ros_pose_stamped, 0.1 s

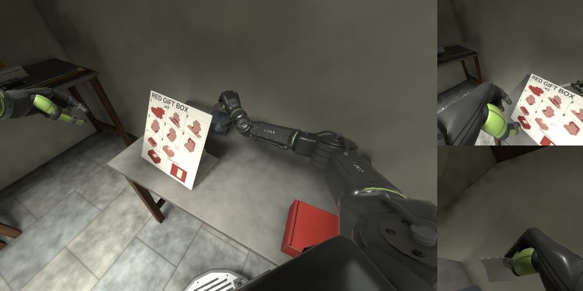R 739 -299 208, 86 -1 -51, 51 0 86, 0, tips 15 39 124, 17 49 125, 6 45 63, -10 41 57, -22 41 51. L 601 180 348, 2 -64 -77, -100 -3 0, 26, tips 15 -18 125, 15 -75 125, 7 -44 74, -10 -40 66, -21 -39 60. Base. Camera 99 -30 624, 64 -26 -72, -38 -93 0
right_pose: {position: {x: 0.7389, y: -0.2993, z: 0.2076}, orientation: {x: 0.615, y: 0.612, z: 0.349, w: 0.354}}
right_gripper: {position: 0.0000}
right_thumb: {thumb_x: 0.0150, thumb_y: 0.0394, thumb_z: 0.1242}
right_index: {index_x: 0.0170, index_y: 0.0490, index_z: 0.1249}
right_middle: {middle_x: 0.0064, middle_y: 0.0445, middle_z: 0.0630}
right_ring: {ring_x: -0.0099, ring_y: 0.0413, ring_z: 0.0568}
right_little: {little_x: -0.0217, little_y: 0.0414, little_z: 0.0515}
left_pose: {position: {x: 0.6015, y: 0.1802, z: 0.3478}, orientation: {x: 0.673, y: -0.657, z: 0.246, w: 0.237}}
left_gripper: {position: 0.0264}
left_thumb: {thumb_x: 0.0146, thumb_y: -0.0182, thumb_z: 0.1249}
left_index: {index_x: 0.0153, index_y: -0.0755, index_z: 0.1254}
left_middle: {middle_x: 0.0066, middle_y: -0.0437, middle_z: 0.0738}
left_ring: {ring_x: -0.0098, ring_y: -0.0400, ring_z: 0.0660}
left_little: {little_x: -0.0210, little_y: -0.0387, little_z: 0.0600}
base: {forward: 0.0000, left: 0.0000, turn_left: 0.000}

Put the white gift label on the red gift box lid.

right_pose: {position: {x: 0.7398, y: -0.2978, z: 0.2068}, orientation: {x: 0.615, y: 0.612, z: 0.349, w: 0.354}}
right_gripper: {position: 0.0002}
right_thumb: {thumb_x: 0.0179, thumb_y: 0.0574, thumb_z: 0.1172}
right_index: {index_x: 0.0197, index_y: 0.0340, index_z: 0.1187}
right_middle: {middle_x: 0.0064, middle_y: 0.0447, middle_z: 0.0630}
right_ring: {ring_x: -0.0100, ring_y: 0.0415, ring_z: 0.0566}
right_little: {little_x: -0.0211, little_y: 0.0411, little_z: 0.0516}
left_pose: {position: {x: 0.6025, y: 0.1817, z: 0.3469}, orientation: {x: 0.673, y: -0.656, z: 0.246, w: 0.237}}
left_gripper: {position: 0.0265}
left_thumb: {thumb_x: 0.0148, thumb_y: -0.0182, thumb_z: 0.1249}
left_index: {index_x: 0.0151, index_y: -0.0749, index_z: 0.1255}
left_middle: {middle_x: 0.0066, middle_y: -0.0437, middle_z: 0.0739}
left_ring: {ring_x: -0.0098, ring_y: -0.0399, ring_z: 0.0660}
left_little: {little_x: -0.0207, little_y: -0.0387, little_z: 0.0600}
base: {forward: -0.0036, left: -0.0022, turn_left: -0.012}
